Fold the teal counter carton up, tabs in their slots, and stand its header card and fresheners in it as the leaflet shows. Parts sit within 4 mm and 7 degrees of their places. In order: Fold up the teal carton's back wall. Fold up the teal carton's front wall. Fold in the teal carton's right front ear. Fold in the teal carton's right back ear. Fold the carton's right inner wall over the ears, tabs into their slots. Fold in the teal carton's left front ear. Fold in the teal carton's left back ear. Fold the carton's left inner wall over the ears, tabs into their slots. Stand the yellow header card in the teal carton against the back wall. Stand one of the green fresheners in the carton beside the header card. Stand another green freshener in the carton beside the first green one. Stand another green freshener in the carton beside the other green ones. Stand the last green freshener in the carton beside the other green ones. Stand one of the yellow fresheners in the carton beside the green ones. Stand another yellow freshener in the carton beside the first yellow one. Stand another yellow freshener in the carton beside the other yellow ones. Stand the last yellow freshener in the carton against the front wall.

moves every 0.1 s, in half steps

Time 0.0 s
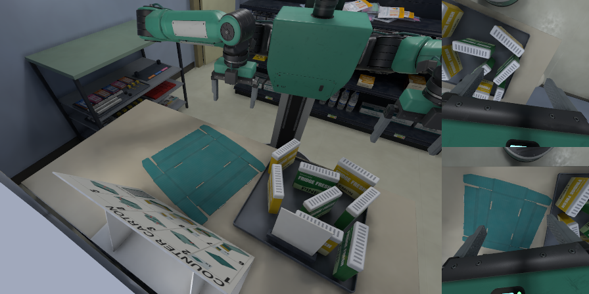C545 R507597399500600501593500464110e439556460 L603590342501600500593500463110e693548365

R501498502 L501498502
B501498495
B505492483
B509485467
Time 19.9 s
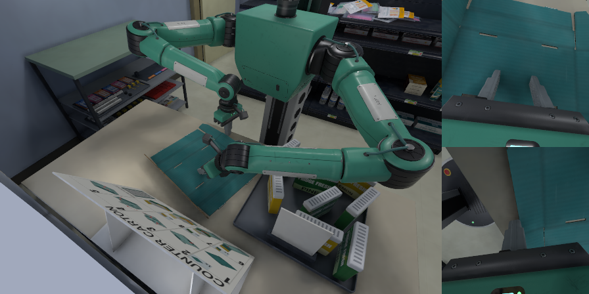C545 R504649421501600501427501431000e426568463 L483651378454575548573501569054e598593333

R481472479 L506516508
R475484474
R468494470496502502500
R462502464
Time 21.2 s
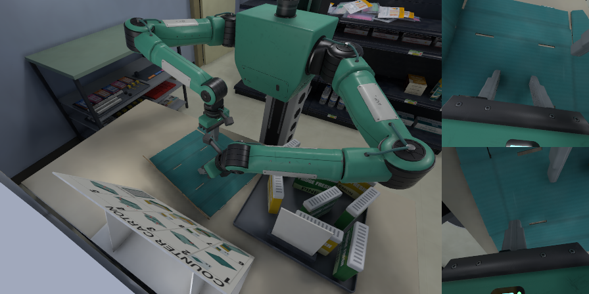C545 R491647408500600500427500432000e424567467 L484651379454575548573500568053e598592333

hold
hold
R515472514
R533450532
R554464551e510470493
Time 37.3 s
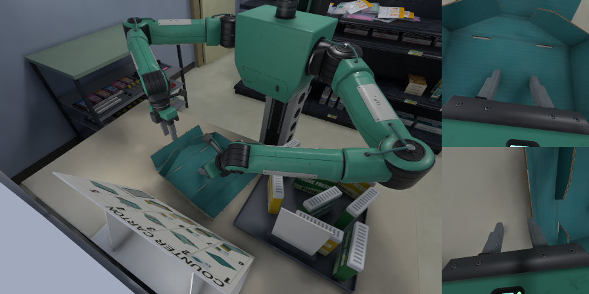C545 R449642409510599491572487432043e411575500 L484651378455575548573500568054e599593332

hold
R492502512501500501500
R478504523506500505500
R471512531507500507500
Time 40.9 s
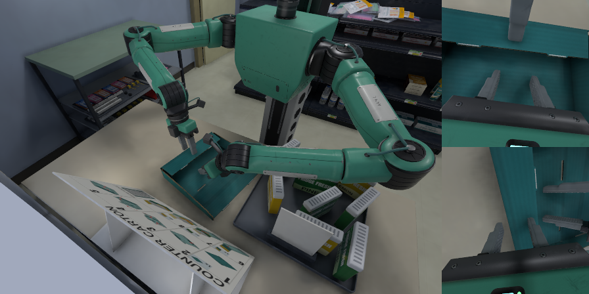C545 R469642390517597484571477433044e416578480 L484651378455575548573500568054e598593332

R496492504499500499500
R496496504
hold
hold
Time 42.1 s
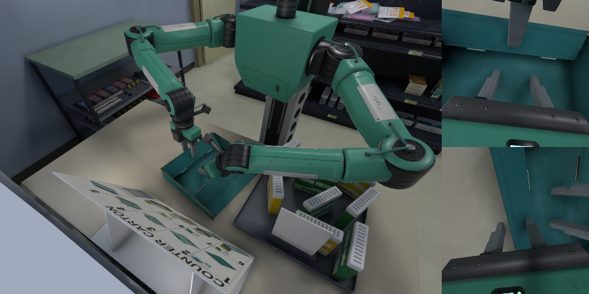C545 R469647390503600497573496431039e420575471 L484651378454575548573500568054e599593333

R497538503518502519500e526496455
R496526504517500516500e526490458
R497520506515500514500
R497512506509500511500
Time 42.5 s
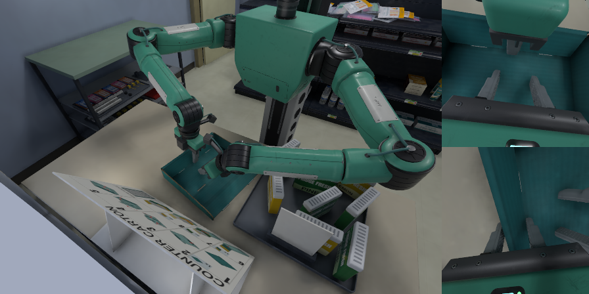C545 R469652390493599507572510432039e425574463 L484651378454575549573500568054e599593332

hold
R496502504
hold
R496500504501500501461
hold
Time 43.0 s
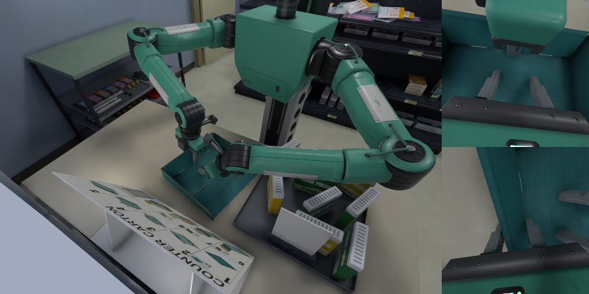C545 R469652390491599508572512432036e426574462 L484651378454575549573500568054e599593333

R495500506
R492502506 L501512501
R492504506
R495502506
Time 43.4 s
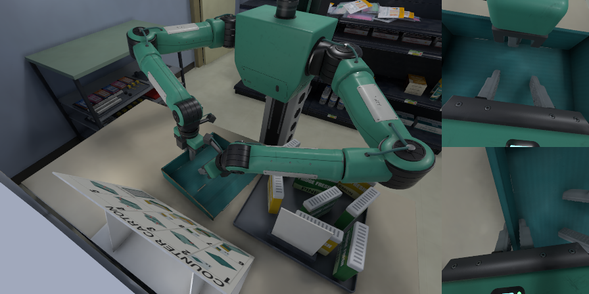C545 R468652391493600506572509432011e425574464 L484651378455575548573500568054e599593333

R497502503503502503500
R496500504501502501500
R495500506500500500500
R495502506500500500500
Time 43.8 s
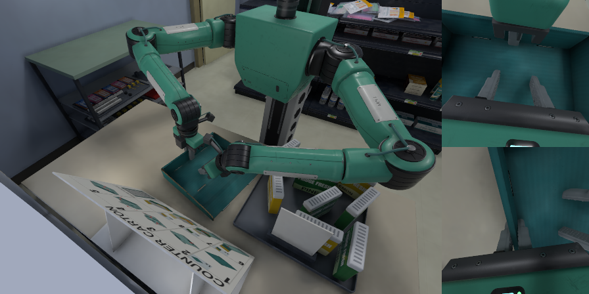C545 R468652391496600504573506432009e424575466 L484651378455575549573500568054e599593333

R493500507501502501500
R493498507500502500500
R495498506500500500500
R493498504500500500500
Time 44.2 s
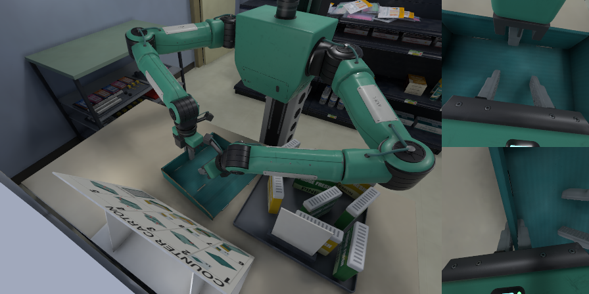C545 R468652391498600501573502431009e422575467 L484651378455574549573500568054e599593332

hold
hold
hold
R497502503501502501506
R499506501
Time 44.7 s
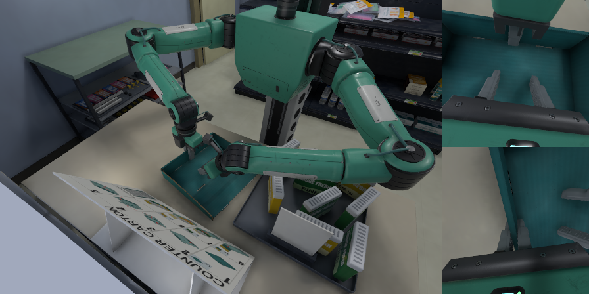C545 R468652391499600501573502431009e422576468 L484651378454575549573500568054e599593333

R499510501
R499514501501500501500
R499518501501500501506
R499520501
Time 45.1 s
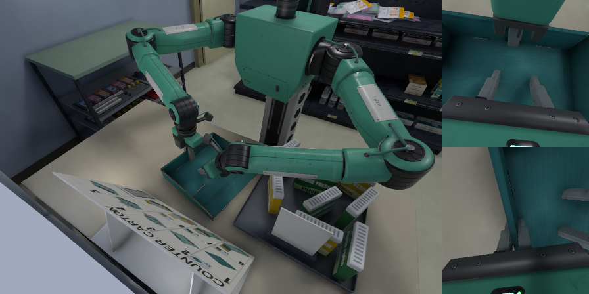C545 R468653391498600501573502431010e422576467 L484651378455575548573500568054e598593333

R499518501501500501506
hold
R499510501
R499504501
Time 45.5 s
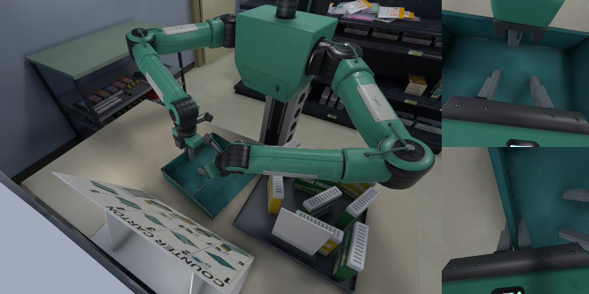C545 R468653391498600501573502431009e423576467 L484651378455575549573500568054e598593333

hold
hold
R499482501499500499513
R501460501497500497500
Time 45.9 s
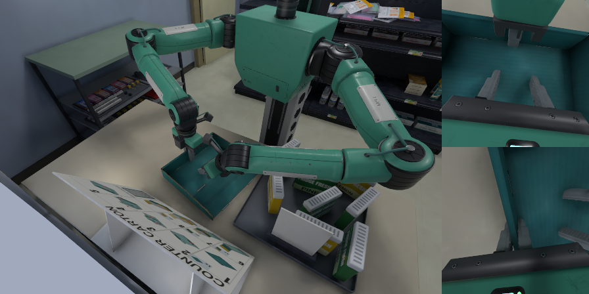C545 R468652391499600501573501431019e422576468 L484651378455575549573500568054e599593333

R501440501
R500438503
R496452504
R492472509
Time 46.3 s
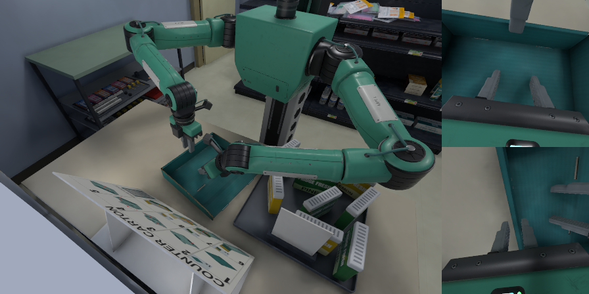C545 R468640391499600500573500431022e422570470 L484651378455575549573500568054e599593332

R490492510
R492508509
R495520506
R499524504
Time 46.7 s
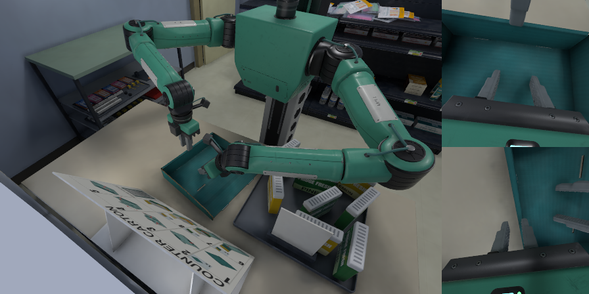C545 R466641392500600500573500431022e420571472 L484651378455575549573500568054e599593332

R501522501
R500528503
R500532503
hold
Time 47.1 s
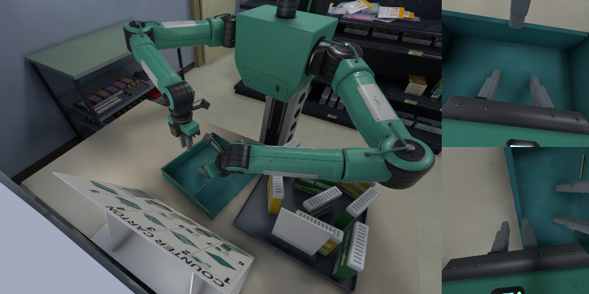C545 R466641392500600499573499431022e420571472 L484651378454575548573501568054e598593333

R499520504
R499504504
R496482507
R496462507e500474506
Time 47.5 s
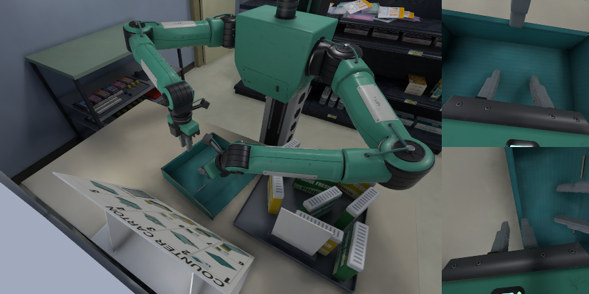C545 R466640393500600500573500431022e420571472 L484651378455575549573500568054e599593333

R497468506500500500500
R500488503
hold
hold
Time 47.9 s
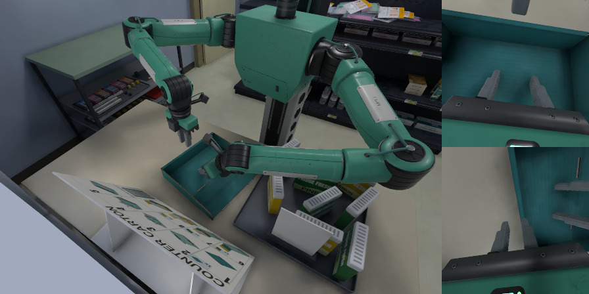C545 R465636393500600500573500431022e420568473 L484651378455575549573500568054e599593333

R507500496500522489512 L503478503499500499460
R514500491501546476500 L504446504497500497460
R521498489500562467500 L509414511497500497460
R525496488499568463500 L523410522494500495473
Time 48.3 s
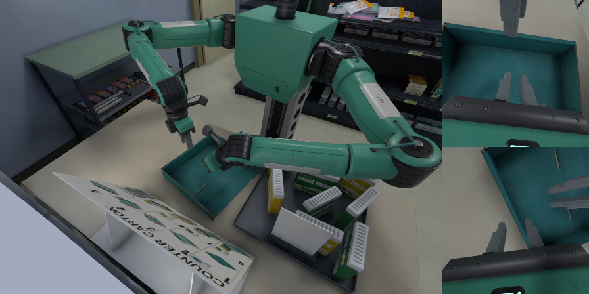C545 R468636391515599498548491413034e419572475 L485641379456576548573500568013e600588332

R525496485499572460500e488532522 L551442540488498489500
R525498482502572460500e487532526 L574480559484496485500e521450501
R524498481500572462500e487534529 L583498567482496481500
R521496481499572460500e485530533 L584502565482498481500
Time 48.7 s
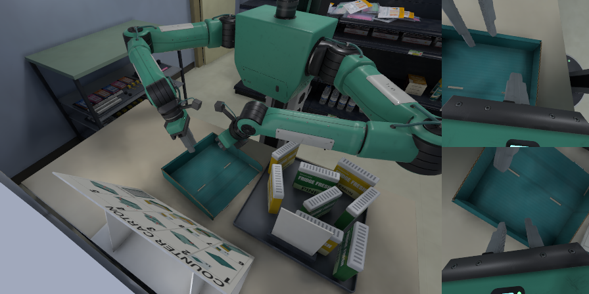C545 R473636387538591483491486401034e416578481 L499633390463585538571500570000e604576332

R519496480499570460500 L584506565482498481500
R519500480500570462500 L581506563484498482500
R514524483500560467500 L564502549485498486500
R510552487499548475500 L545502537490498490500
